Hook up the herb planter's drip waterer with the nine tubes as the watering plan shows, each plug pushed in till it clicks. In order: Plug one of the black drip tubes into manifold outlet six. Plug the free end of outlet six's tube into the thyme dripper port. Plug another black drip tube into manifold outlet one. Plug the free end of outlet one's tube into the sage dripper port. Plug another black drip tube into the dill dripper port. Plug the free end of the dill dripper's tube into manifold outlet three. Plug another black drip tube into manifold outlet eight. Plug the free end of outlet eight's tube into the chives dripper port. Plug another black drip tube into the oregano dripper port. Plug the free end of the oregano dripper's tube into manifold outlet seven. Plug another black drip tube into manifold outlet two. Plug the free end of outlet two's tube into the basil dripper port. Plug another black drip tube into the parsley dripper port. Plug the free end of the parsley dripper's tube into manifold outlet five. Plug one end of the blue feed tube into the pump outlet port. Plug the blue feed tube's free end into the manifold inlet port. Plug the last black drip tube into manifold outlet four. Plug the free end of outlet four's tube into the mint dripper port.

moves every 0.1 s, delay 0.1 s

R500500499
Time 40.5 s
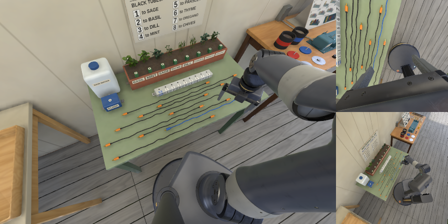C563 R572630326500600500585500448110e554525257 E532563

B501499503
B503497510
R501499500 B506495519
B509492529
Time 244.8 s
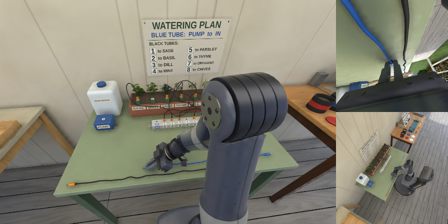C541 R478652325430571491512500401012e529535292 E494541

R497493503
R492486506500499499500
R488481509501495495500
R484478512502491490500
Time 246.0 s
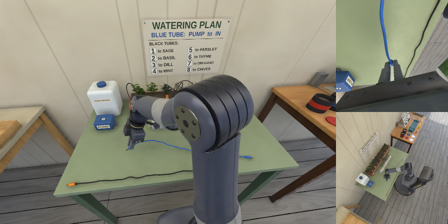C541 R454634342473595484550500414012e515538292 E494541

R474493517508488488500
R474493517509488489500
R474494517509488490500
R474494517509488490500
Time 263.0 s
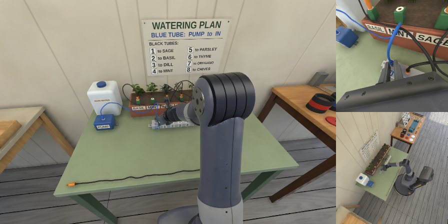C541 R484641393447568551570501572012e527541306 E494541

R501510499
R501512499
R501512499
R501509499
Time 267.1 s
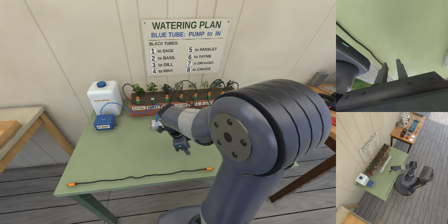C541 R526638335546589498505500600026e528532279 E494541

R517507478500491484500
R517507478500492484500
R515507480500493487500
R512506483501495491500
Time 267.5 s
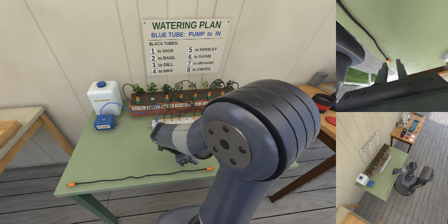C541 R533642326566575505492500600026e525532279 E494541

R509504488501498495500
R506503492
R503502496499500500500
hold
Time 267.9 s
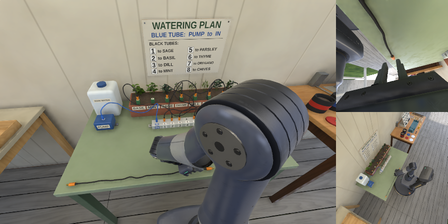C541 R537643321570571508489500599026e525532278 E494541

hold
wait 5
R501500501
hold
hold
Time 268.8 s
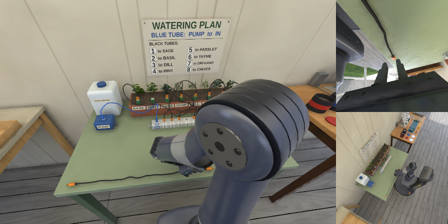C541 R537644322570571508489500599026e525532279 E494541

hold
R506502501500500500497
R513505502
R517507503500499500500
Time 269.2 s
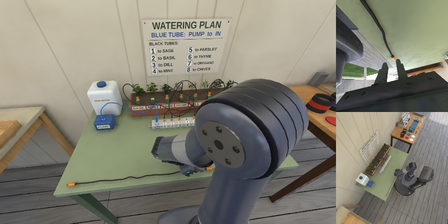C541 R539645322570571508489500599023e525533279 E494541

R519508503
R517509503
R513509503
R509509502
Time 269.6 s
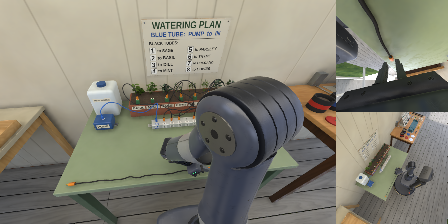C541 R547649324570571508488500599023e525533283 E494541

R505508501
R502506500
R501505500
hold
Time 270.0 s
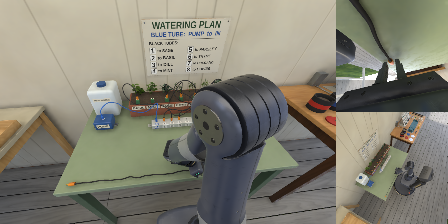C541 R548652324570571508488500599023e524534286 E494541

hold
R500500500500500500478
hold
hold
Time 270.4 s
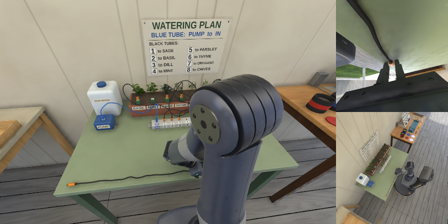C541 R548652324570571508488500599013e524534287 E494541

hold
hold
hold
R499492504
R498485508500501502500
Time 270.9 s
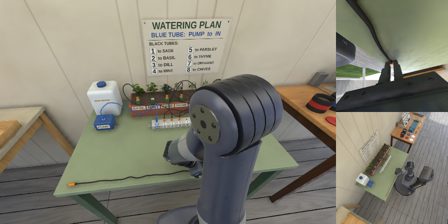C541 R547651325570571508488500599012e524534286 E494541

R496482513500505507500
R495481518500509511500
R495482521500511514500
R495485522500511515500
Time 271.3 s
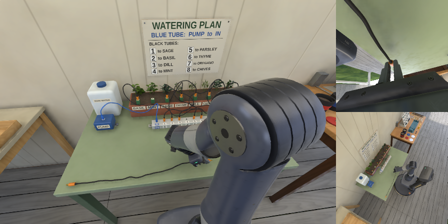C541 R545643332559581500500499600012e530532279 E494541

R495488523501512515500
R494490524502512515500
R494492524502511514500
R494494523503511514500
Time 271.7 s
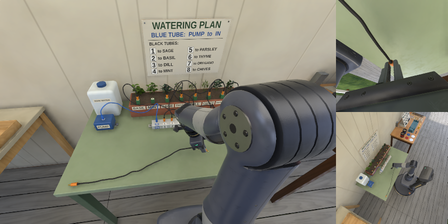C541 R542638343539592493518500598012e533532281 E494541

R495494524504512515500
R496495523504512515500
R495496523505511514500
R495496524506511514500
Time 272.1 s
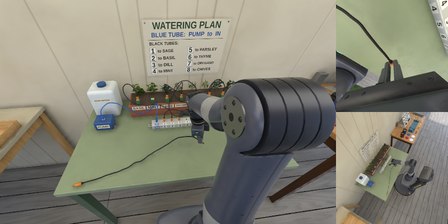C541 R540636353516599494535500594012e535533285 E494541

R495496523506511513500
R496496522506511513500
R496496522507512513500
R496496522508512513500
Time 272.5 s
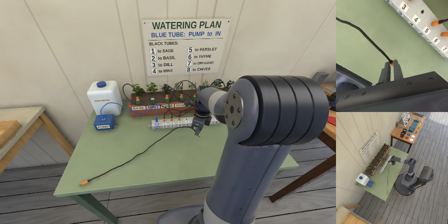C541 R538634364495600503551500586012e537534288 E494541

R496497521509512513500
R496497521510512512500
R495497521510512512500
R495498521510511511500
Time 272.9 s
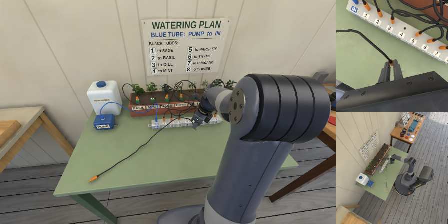C541 R536633373479596519566500575012e540534289 E494541

R496499521511511511500
R496500521511512510500
R495501520512512510500
R495502519512511510500
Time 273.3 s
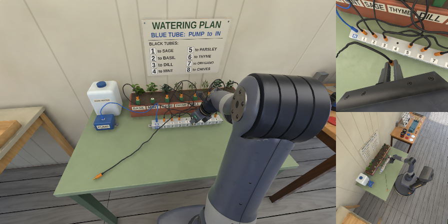C541 R534633383469587539578500562012e541535291 E494541

R495503519513512509500
R495505519513511508500
R495506520511509506500
R495506521508507505500
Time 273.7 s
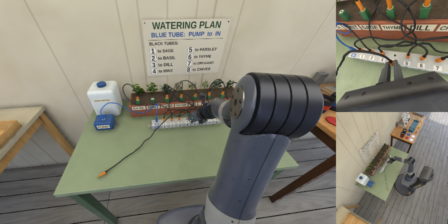C541 R531635392467574559587500549012e541536294 E494541

R495506518504504503500
R496505514
R498502509
R499501504
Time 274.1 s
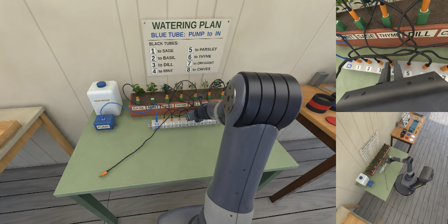C541 R530638398468571562589501546012e541538300 E494541

hold
hold
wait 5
R499499499
hold
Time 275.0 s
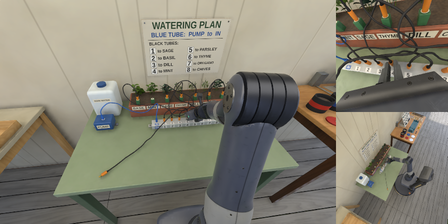C541 R529638398467571562589501546012e541538300 E494541

hold
hold
R501502500
R501505500
